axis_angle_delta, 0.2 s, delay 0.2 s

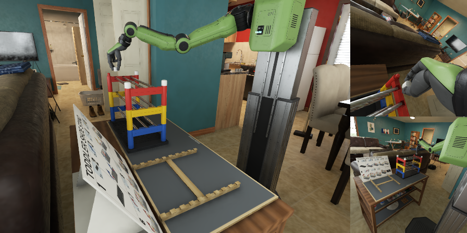R 634 -564 339, -3 -1 -100, 58 -82 -1, 15, tips 17 32 125, 21 63 127, 3 60 127, -10 41 66. Base. Camera 1041 479 441, -59 -73 -34, -78 62 3

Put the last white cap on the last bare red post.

position: 0.4 0.2 0.0; rotation: 0.30 -0.86 0.41 0.7; gripper: 0.0; thumb: -0.1 1.6 -0.5; index: -0.1 -0.7 -0.2; middle: 0.1 -1.2 -0.5; ring: 0.0 0.0 0.0
base: 0.0 0.0 0.0
